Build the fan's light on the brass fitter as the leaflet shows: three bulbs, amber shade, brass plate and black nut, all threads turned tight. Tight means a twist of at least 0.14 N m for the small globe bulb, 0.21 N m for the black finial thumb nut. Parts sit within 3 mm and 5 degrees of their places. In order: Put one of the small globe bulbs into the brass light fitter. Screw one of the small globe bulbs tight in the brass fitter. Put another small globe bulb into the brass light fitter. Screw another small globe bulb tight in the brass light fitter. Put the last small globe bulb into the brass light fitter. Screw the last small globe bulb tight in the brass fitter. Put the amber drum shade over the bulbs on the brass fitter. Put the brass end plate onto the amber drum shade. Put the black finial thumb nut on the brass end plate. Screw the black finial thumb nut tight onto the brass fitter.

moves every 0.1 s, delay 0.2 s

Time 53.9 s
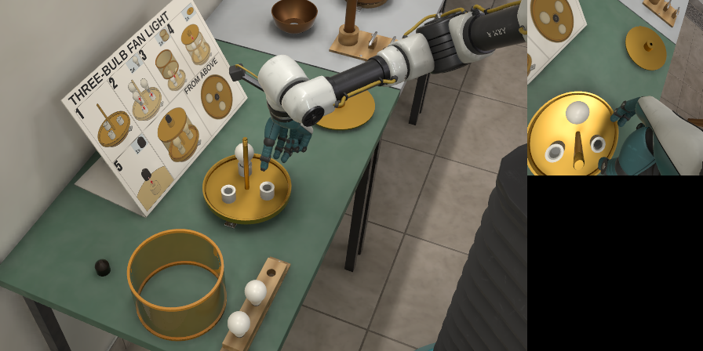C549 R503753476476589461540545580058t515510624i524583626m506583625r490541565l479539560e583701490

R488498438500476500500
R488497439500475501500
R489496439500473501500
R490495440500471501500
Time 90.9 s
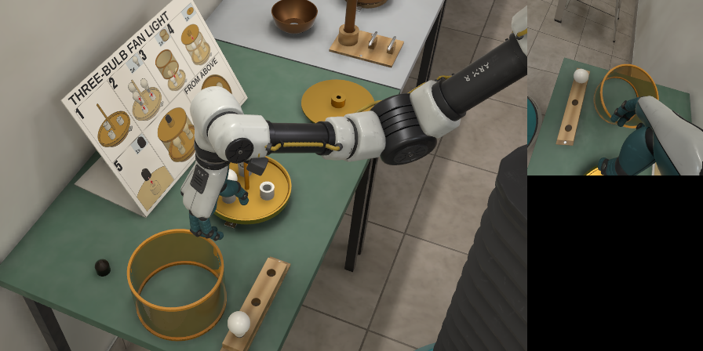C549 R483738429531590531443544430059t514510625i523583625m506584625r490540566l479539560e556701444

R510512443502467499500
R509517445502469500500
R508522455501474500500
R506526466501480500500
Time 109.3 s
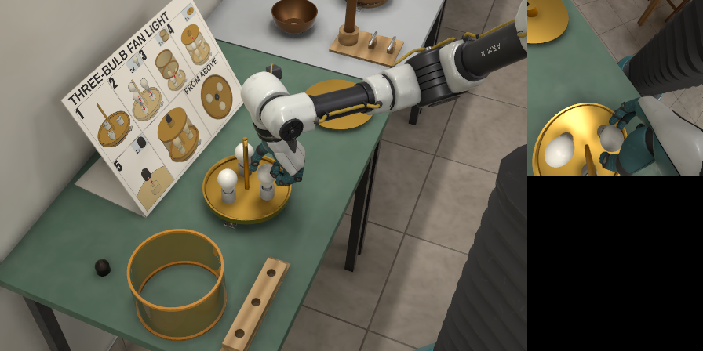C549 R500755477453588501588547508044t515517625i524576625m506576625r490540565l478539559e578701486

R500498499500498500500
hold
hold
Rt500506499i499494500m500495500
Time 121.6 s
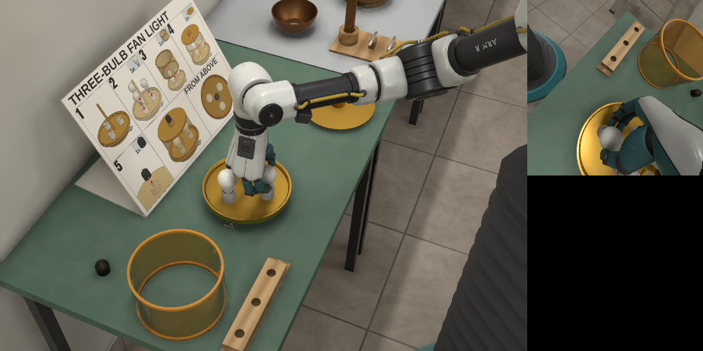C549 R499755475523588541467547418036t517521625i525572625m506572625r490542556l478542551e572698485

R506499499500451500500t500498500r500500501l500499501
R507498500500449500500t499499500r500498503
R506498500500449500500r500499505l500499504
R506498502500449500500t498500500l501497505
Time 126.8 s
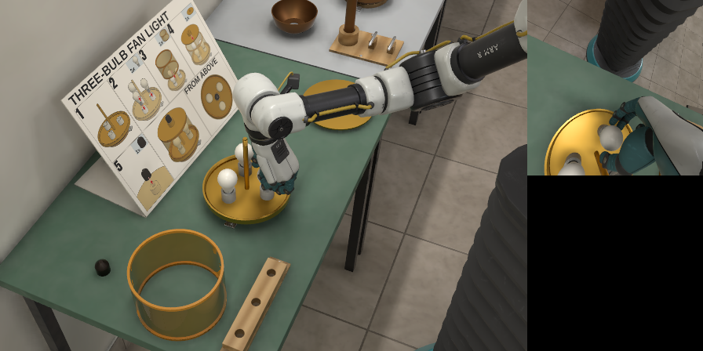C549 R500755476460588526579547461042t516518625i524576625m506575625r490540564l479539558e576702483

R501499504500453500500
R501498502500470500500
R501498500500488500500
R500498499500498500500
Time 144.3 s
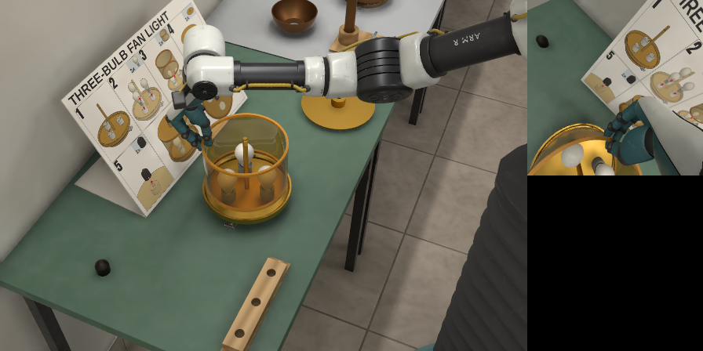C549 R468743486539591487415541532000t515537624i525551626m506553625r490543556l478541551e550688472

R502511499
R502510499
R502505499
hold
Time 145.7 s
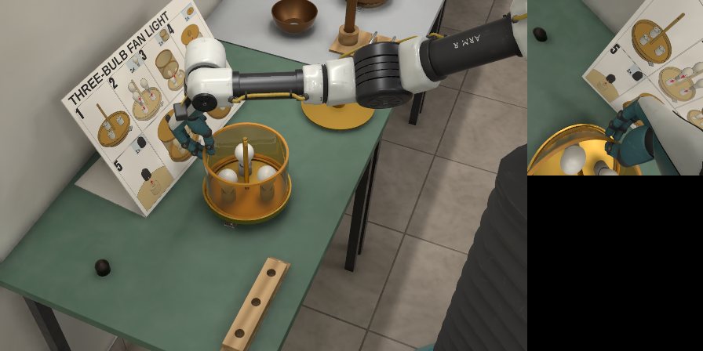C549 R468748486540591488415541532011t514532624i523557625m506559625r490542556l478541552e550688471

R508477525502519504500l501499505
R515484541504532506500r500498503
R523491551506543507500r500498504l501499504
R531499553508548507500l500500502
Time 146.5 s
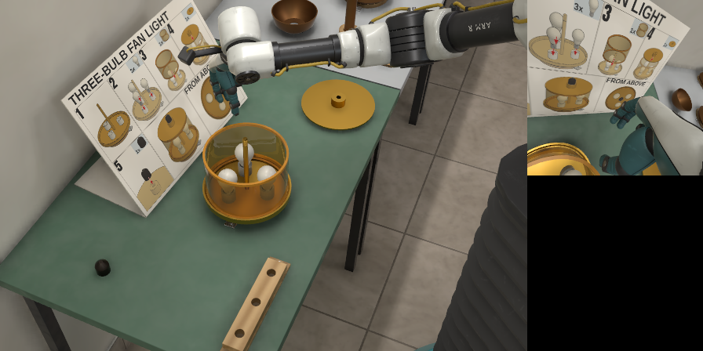C549 R485742517507598481476520595050t514514624i523579625m506579625r490539565l478539559e569687496

R552522527510538499500r500501501
R553521525509535498500
R554520525508532498500
R555516526507528497500
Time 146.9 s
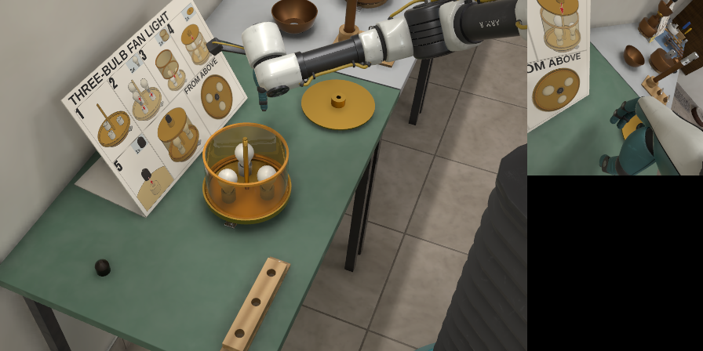C549 R506752530500600494531506595050t514514624i523579625m506579625r490540566l478539559e579687502

R555513527506525496500
R554509528505522496500
R552507529505520496500
R543507526505521496500
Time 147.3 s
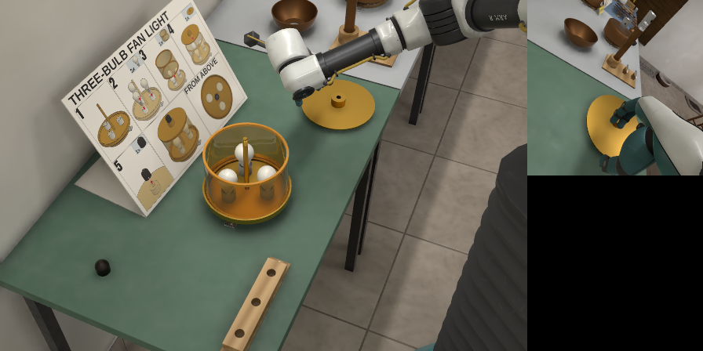C549 R529759542503600503564496577050t514514624i523579625m506579625r490540566l478539559e586681510

R532509521505523495500
R518512511503519496500
R508514502502512497500
R502509498
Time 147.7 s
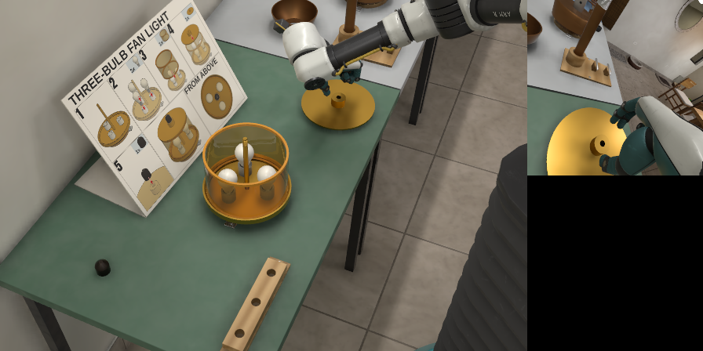C549 R543763552510599507584488554050t514514624i523579625m506579625r490540566l478539559e586684508

R501502497501501499500
hold
hold
hold
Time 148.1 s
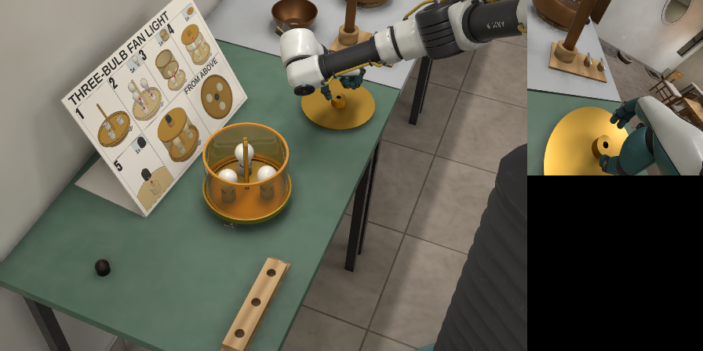C549 R543766552513599507586486550050t514514624i523579625m506579625r490540566l478539559e583688503

hold
R500498498
R499497497
hold
hold
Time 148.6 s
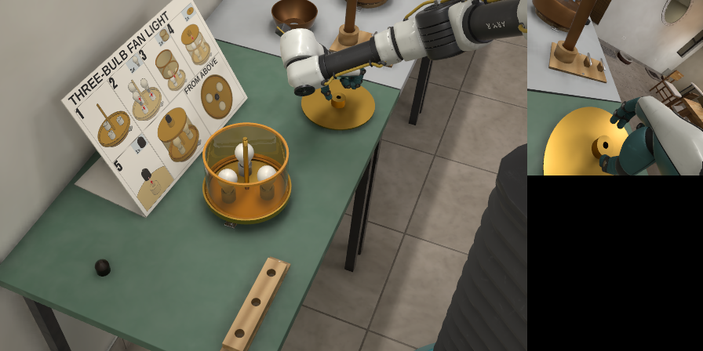C549 R543766552513599507586485550050t514514624i523579625m506579625r490540566l478539559e583688503

hold
R501502498t501505500i500495500m500496500
R501506498
R501509498500501501500t500505500i500495500m500496500
R500509498t500504500i500495500m500496500
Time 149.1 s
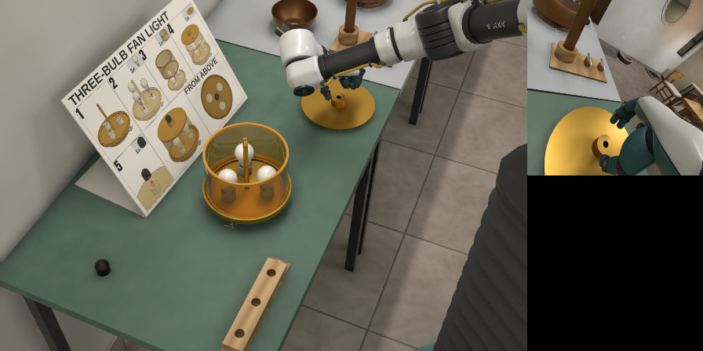C549 R543768552513599507586486550043t515517624i523576625m506576625r490540566l478539559e582690501

R501509498500500500500t500504500i500495500m500496500
R501507498t500504500i500496500m500496500
R501503498t500499500i500495500m500496500
Rt500499500i500495500m500496500
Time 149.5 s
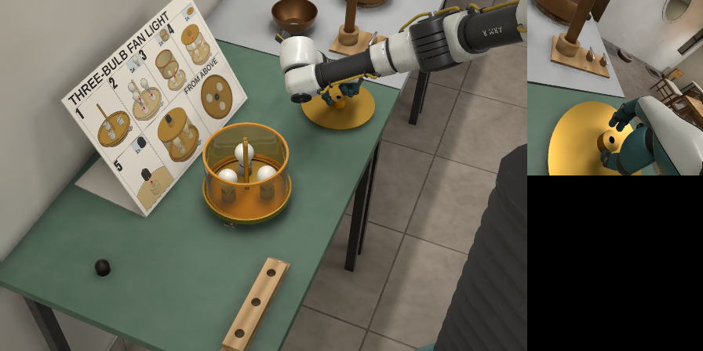C549 R543772552512599507586486549035t515521625i523570625m506572625r490540566l478539559e578693496

Ri500495500m500496500
Ri500495500m500496500
Ri501500500m500496500
R501498498500499500500i500501500m500496500
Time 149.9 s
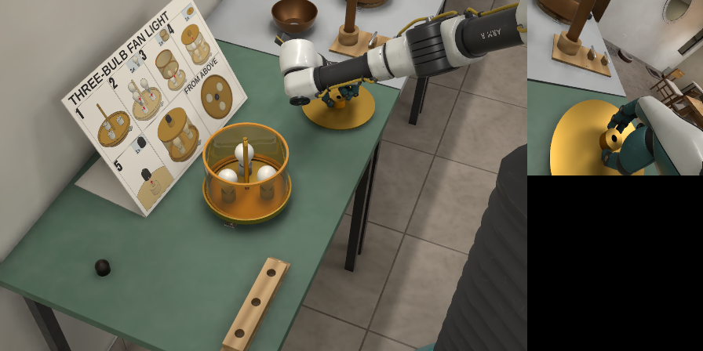C549 R543773552512599507586486549029t515521624i524565626m506566625r490540566l478539559e577693496

R500491498t501506499i499496499m500499499
R498483496500498500500t501516497i499491498m500495498r500500498l500500498
R489477490501491500500t502525493i498487496m500491496r500500497l501500497
R480477482500484500500t502524493i498487496m500491496r500500497
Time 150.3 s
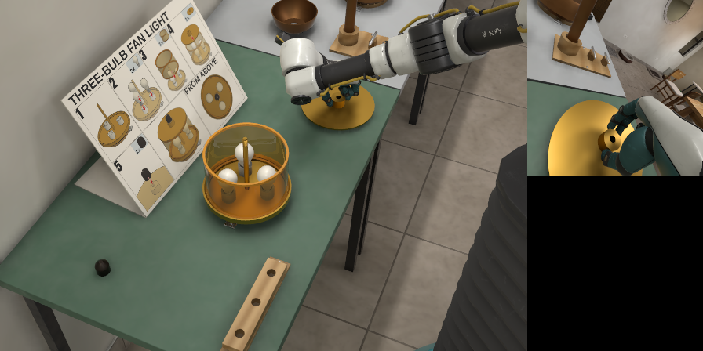C549 R542770551512599507585486551025t515524624i524564625m506564624r490540565l478539559e581691499

R469476475500477500500t502516495i499491497m500491497r500500497l501501497
R461473470500472500500i500494499r500500497
R464475472500475500500t499490506i502503503m500503505r500500504l500499504
R481485485500486500500t499491505i501502502m500503504
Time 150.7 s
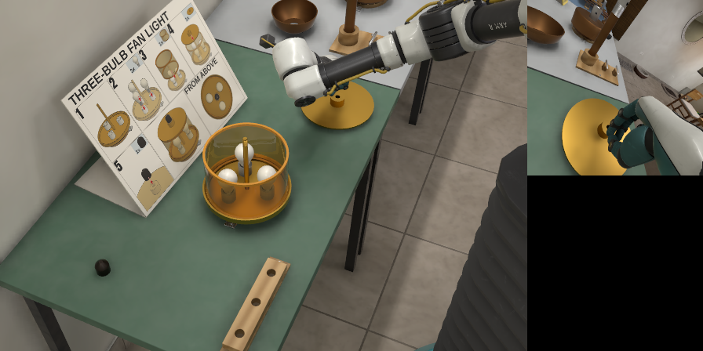C549 R530761542509599511565486575000t516545619i523553623m506553621r490540561l479540555e585689503

Rt499495504i500500502m500501503
R501499500t500503501i500497501m500496501
R501498499t500501500i500499500m500501500
R505497502499505501500t500485500i500516499m500517500
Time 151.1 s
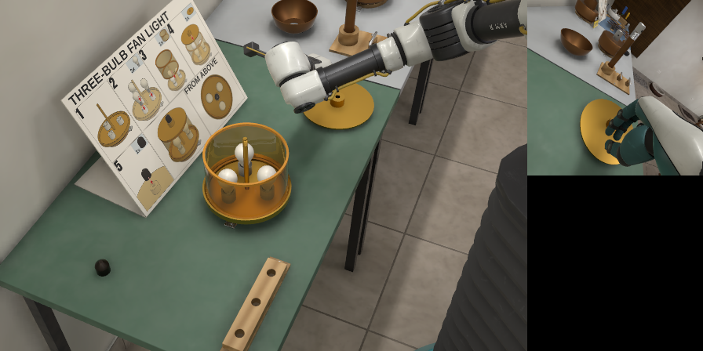C549 R525757539508599512555486582002t515538624i524554626m506555625r490540566l479539560e585689503

R512496507498512501500t500475500i501523500m500525500
R519500514497519502500i500520500
R524506519496523504500i500512500m500510500
R525508518497523504500
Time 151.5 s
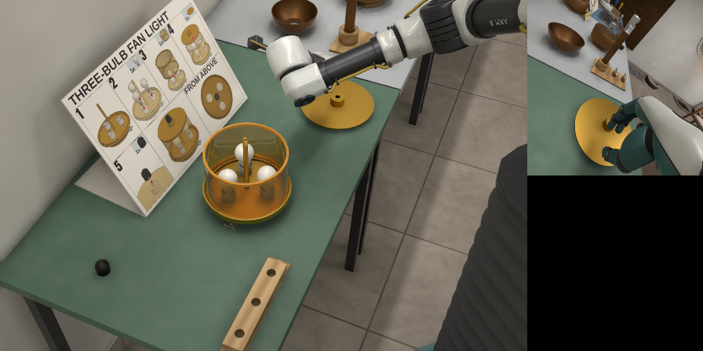C549 R529757542507599508568489573042t515518625i524574626m506576626r490540566l479539560e585685507

R521505515498519503500
R520505513498518503500
R522507515497520504500
R518510511498517504500
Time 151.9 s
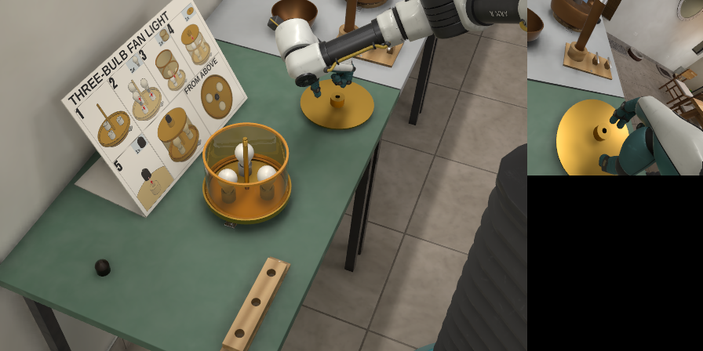C549 R538761549503600502587496550050t515514624i524579625m506579625r490540566l479539560e585680510

R509512505499510502500
R503509499
hold
hold
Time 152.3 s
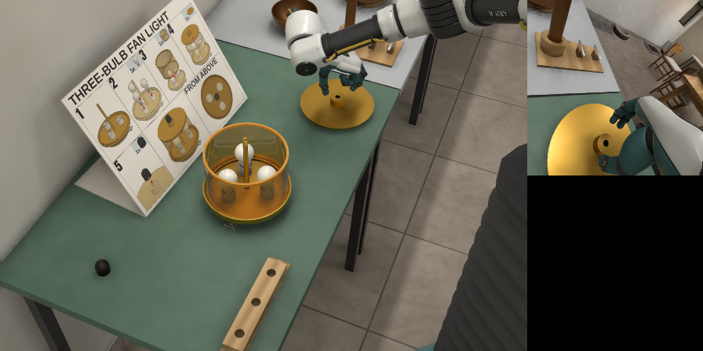C549 R543767552500600499594500534050t515514624i524579625m506579625r490540566l479539560e583682508

hold
hold
hold
R500502498
R500507498
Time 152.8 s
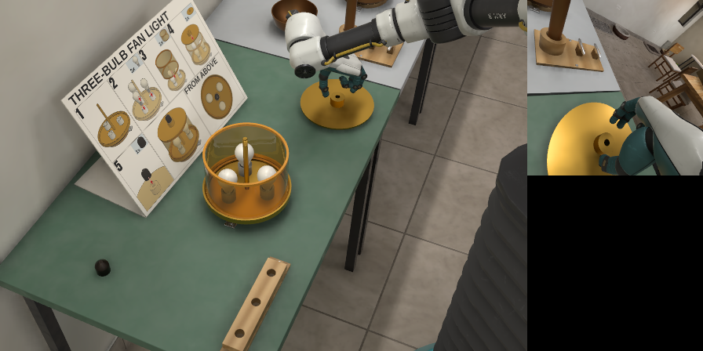C549 R543767552500600500594500535050t515514624i524579625m506579625r490540566l479539560e583682508

R501510498
R501510497
R501508497
R501505498501500500500
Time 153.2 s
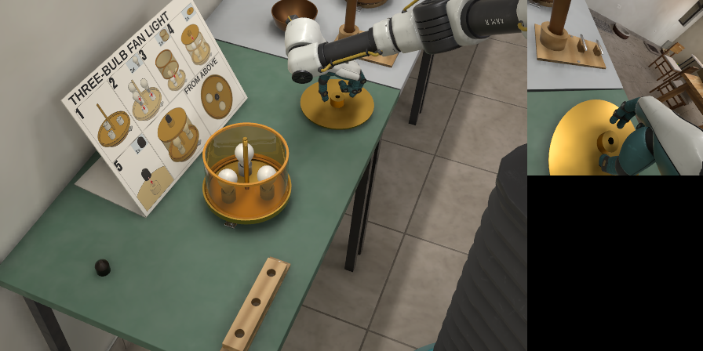C549 R542771552500600499594500534050t515514624i524579625m506579625r490540566l479539560e580687503

R501501498
hold
hold
hold
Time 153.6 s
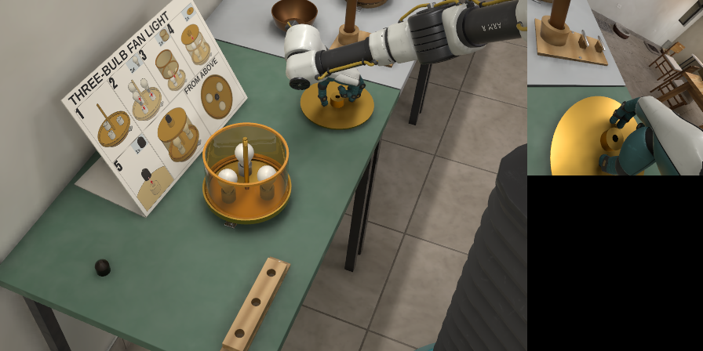C549 R542774552500600500594500534050t515514624i524579625m506579625r490540566l479539560e579689500

hold
hold
R502497499
hold
R502496498
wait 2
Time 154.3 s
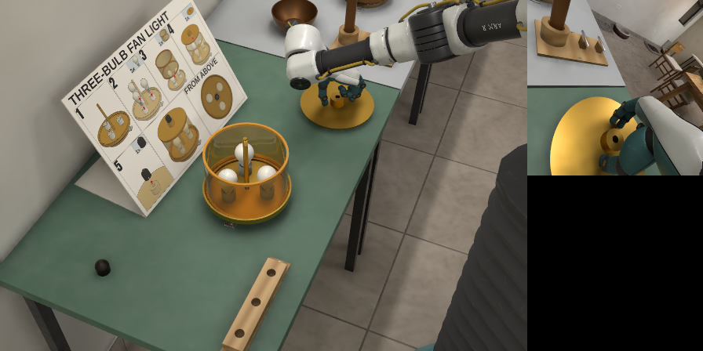C549 R543773552500600500594500534050t515514624i524579625m506579625r490540566l479539560e579689501

R501498497t500506500i500495500m500495500
hold
Rt500506500i500495500m500495500
Rt500504500i500495500m500495500
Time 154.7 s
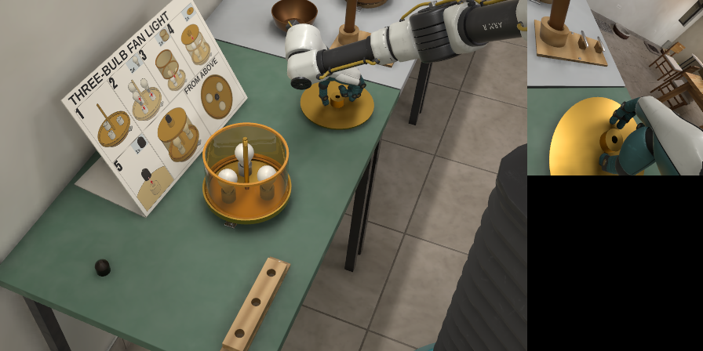C549 R543773552500600500594500534042t515518624i524575626m506576625r490540566l479539560e579689501

Rt500504500i500494500m500495500
Rt500504500i500494500m500495500
Rt500499500i500494500m500495500
Ri500494500m500495500
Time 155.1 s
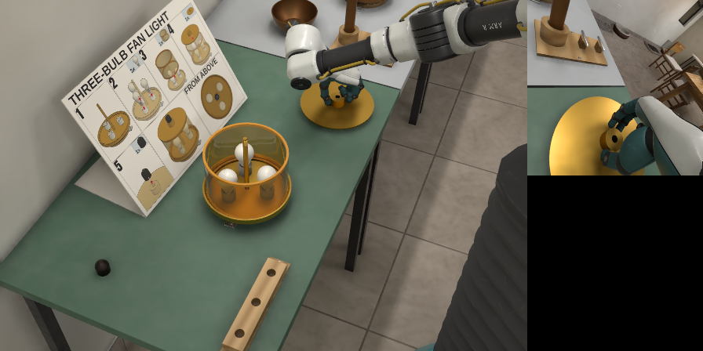C549 R543773552500600500594500534032t515522625i524569626m506570625r490540566l479539560e579689501

R501498498i500494500m500495500
Ri500499500m500494500
Rm500497500
R501495498t500513498i499494498m500496498r500500499l500501499
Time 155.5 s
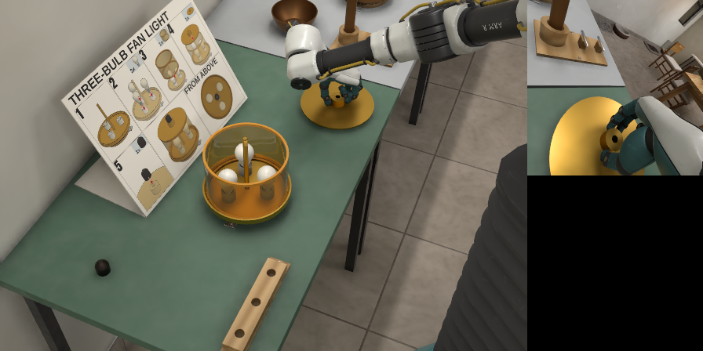C549 R543774552500600500594500534029t515519625i524563626m506564626r490540566l479539560e579689501

R500488498t501523495i498489497m500492496r500500497l501500497
R498479497500498500500i498489497l501500497
R491470491500491500500t502523494i498489496m499489495r500500497l501500497
R482464484500484500500t503525493i498488496m499487494r500500497l501500497
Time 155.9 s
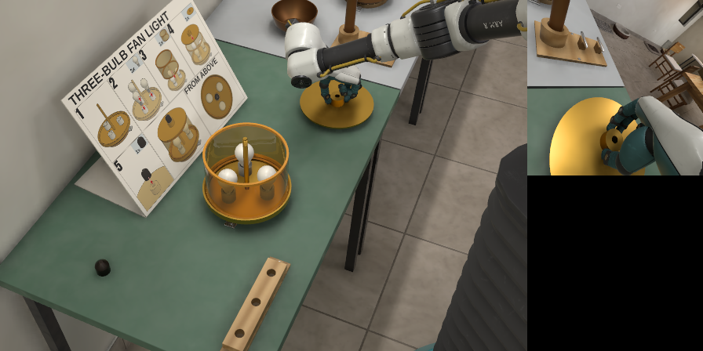C549 R542770552500600500593500536024t515523624i524562625m506564626r490540564l479539557e582686505

R472461477500476500500t503527491i498487495m499486493r500500497
R464461472500471500500r500500497l500500498
R460462471500468500500m500487494r500500497l500500498
R458464472499468500500
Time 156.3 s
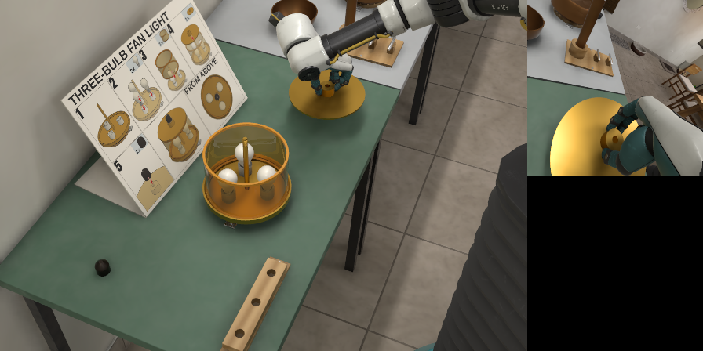C549 R531756543500600501577500563023t515524624i524561625m505563625r491540560l480539554e585673514

R457466473499469500500r499501498l500501498
R455467472500469500500
R457469470500469500500
R459469465500469500500r500501499l500501499
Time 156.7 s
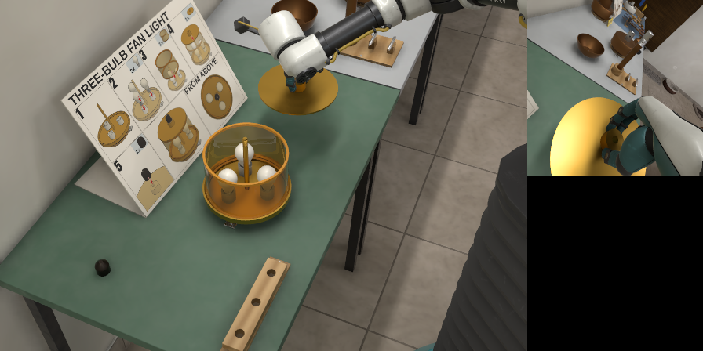C549 R513742532500600500541500591023t515524624i524561625m506563625r490540558l479540552e581672513

R466471459500469500500
R471472453500468501500
R478474450500469501500r500501499l500501499
R483476447500470500500
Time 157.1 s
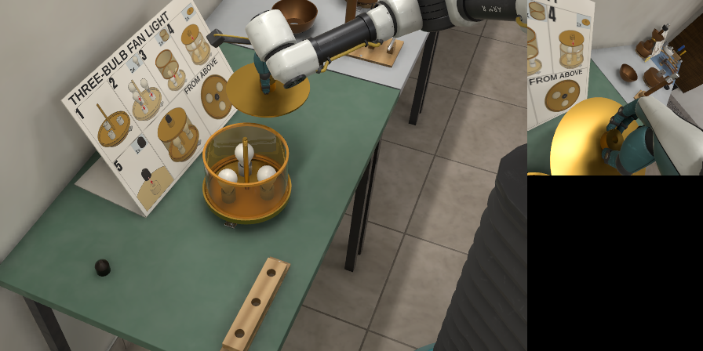C549 R497730515500600500495500600023t515524624i524561625m506563625r490541557l478541551e578678508

R485479444500469500500
R488484445500470500500
R491492450500474500500
R494501459500480501500
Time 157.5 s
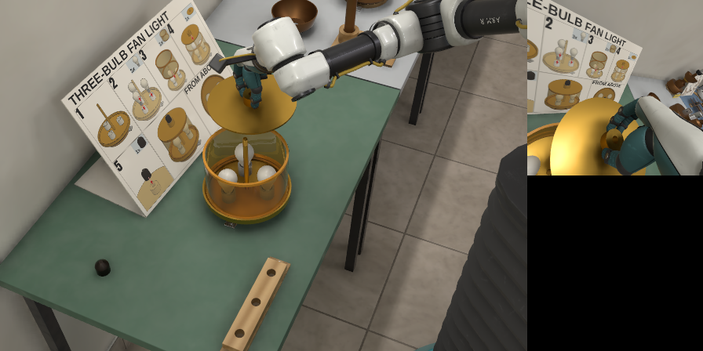C549 R491722493500600500453500588023t515524624i524561625m506563625r490542556l478542551e577688500

R497511476499488501500
R499515489499494500500
R500510498
R500503499
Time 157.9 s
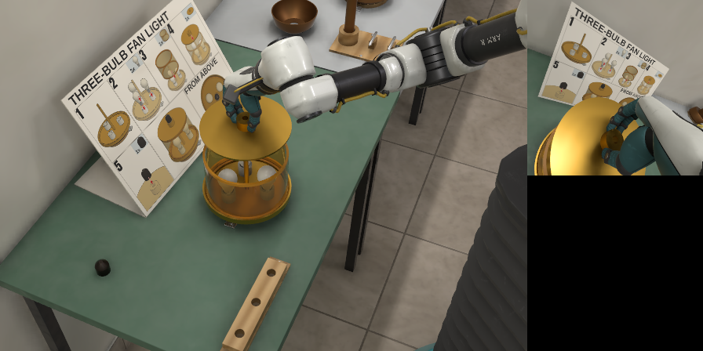C549 R489725481500600500436500577023t515524624i524561625m506563625r490542556l478542550e578697491

hold
hold
hold
R501497499
R501498499500500501500
